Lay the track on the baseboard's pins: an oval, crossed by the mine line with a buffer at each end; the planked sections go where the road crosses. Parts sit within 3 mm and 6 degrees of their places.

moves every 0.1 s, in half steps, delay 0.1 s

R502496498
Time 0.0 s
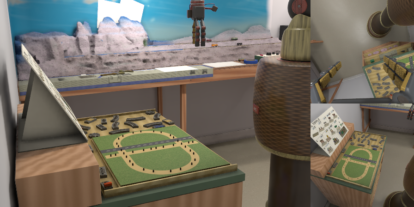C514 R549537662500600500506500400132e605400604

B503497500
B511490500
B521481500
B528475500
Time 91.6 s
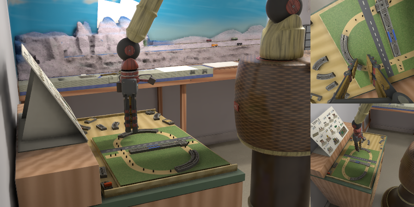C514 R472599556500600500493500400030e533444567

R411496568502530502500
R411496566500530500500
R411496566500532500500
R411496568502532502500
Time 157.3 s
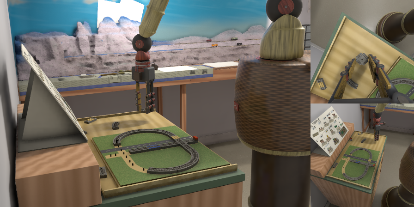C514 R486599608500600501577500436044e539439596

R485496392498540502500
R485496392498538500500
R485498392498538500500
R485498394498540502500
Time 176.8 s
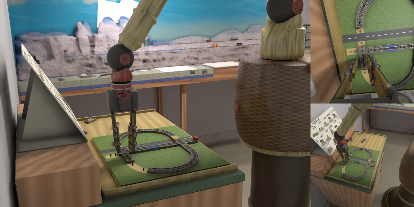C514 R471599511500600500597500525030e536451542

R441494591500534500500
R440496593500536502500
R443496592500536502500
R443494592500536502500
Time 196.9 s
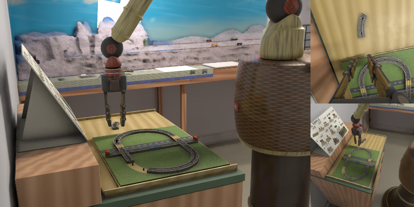C514 R459598572500600500599500517035e528449578

R482506607502514500500
R484516593500512500500
R490528572500508500500
R497530540502504500500
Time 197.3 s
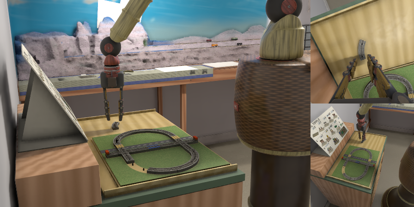C514 R456601593500600499600500508035e526454589

R501524515
R502510500
hold
hold
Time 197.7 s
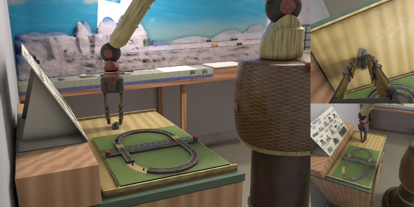C514 R455606597500600500600500507035e525456590

hold
hold
hold
hold
R502498498
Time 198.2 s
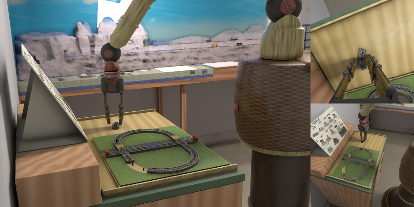C514 R455606597500600500600500507035e524456590

hold
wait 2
R502498500
R502504500
R502508500500502500500
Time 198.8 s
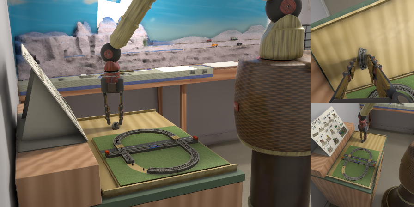C514 R455606596500600500600500507035e524457590

R502508500
R502506500500500500483
R502504498
R502502498
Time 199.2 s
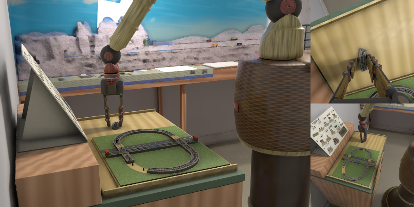C514 R455609596500600500600500507035e524459590

R502500500
hold
hold
hold
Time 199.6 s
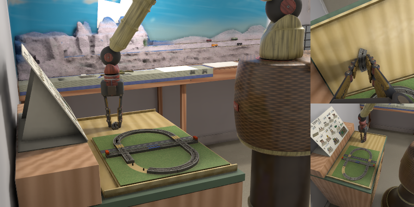C514 R455609596500600500600500507026e523459590

R502486500
R505472497
R509454479500496502490
R516446456500490500500
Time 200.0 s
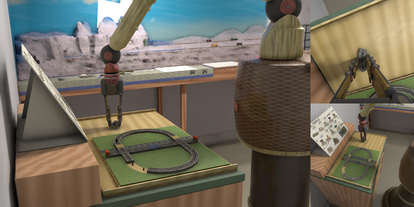C514 R455606596500600500600500507026e525455589

R523454425500484500500
R528472400500482500500
R531488388500480500500
R529494388498480498500
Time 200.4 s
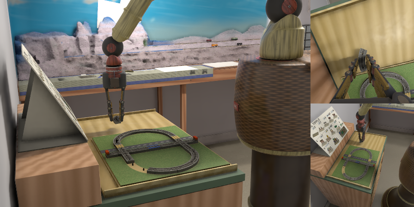C514 R459599582499600500599501516026e528449582

R533498388498480498500
R533496390498480500500
R534496391498480500500
R532496392498480500500
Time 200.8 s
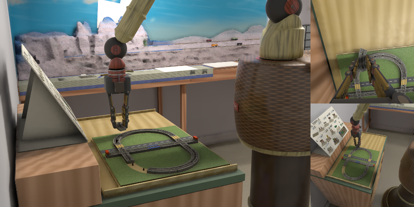C514 R466599555500600501595500532026e532446565

R532496392498480500500
R533496390498480500500
R533496390498480500500
R531496390498480500500
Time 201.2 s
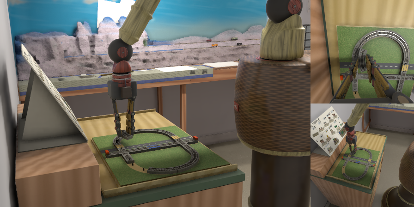C514 R473599532500600501589499546026e536446551

R530496392498480500500
R532498392498480500500
R534498393498480500500
R534498395498480502500
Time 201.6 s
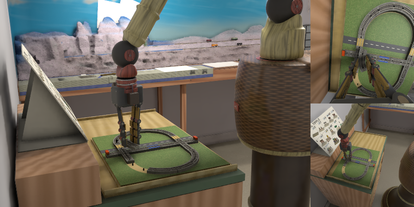C514 R479599509500600501581499558026e540448538

R528502404498482502500
R524510419498484500500
R515514450498490500500
R509516479
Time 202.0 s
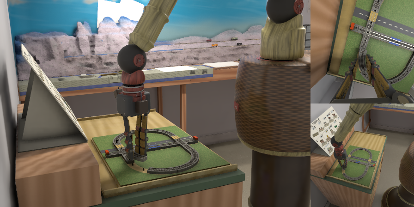C514 R484600491500600501574500567026e542451529

R503508497498498500500
hold
hold
hold
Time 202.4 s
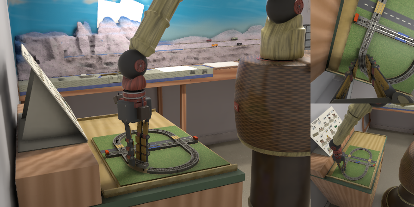C514 R484603488500600500572500569026e542454528

hold
hold
hold
R503496505
